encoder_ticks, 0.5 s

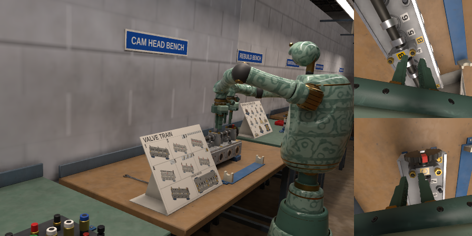R joints 89 32 -81 98 -135 118 127, 479 -131 218, 1 0 -100, -98 19 -1, 22. L joints 115 20 -117 93 -95 82 -99, 484 83 220, 0 0 -100, -63 77 -1, 22. Torso joints 369. Base. Camera 119 1770 534, 33 -93 -16, -94 -35 6
3055,2408,1124,3167,508,3391,3493,22,3357,2270,717,3104,965,2986,924,22,369,0,0,2048

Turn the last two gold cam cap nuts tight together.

3148,2418,1035,3190,623,3314,2883,22,3379,2322,701,3061,979,3020,1450,22,368,0,0,2048
